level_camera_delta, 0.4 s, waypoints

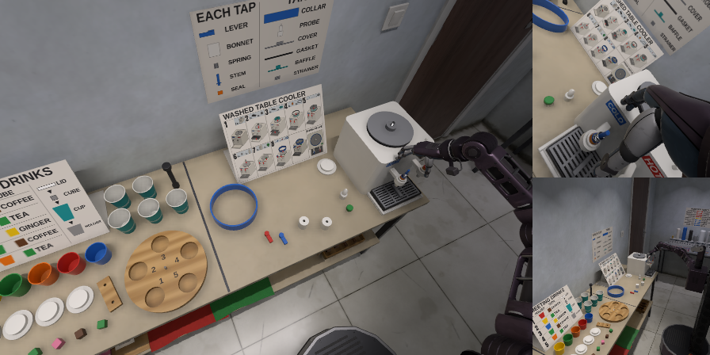R 494 740 517, 0 100 0, -69 0 72, 81, tips 12 -11 103, 20 90 104, 5 89 106, -8 34 56, -18 33 50. Base. Camera 988, 2 85 53, 100 -2 0

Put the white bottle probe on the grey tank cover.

R475484503500501500480t500517502i500488501m500489500r500500500l500500500 B500500500
